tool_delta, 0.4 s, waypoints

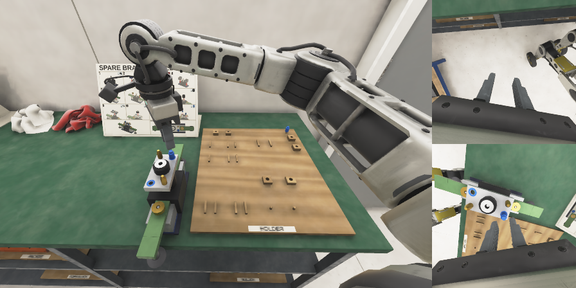R -118 258 320, 0 100 0, -49 0 87, 23. L -495 276 1, 0 100 -1, 95 -1 -31, 36. Base. Head -20 40. Camera 1255, 0 65 76, 100 0 0

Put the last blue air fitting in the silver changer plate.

R500500500 L500500500 B500500509
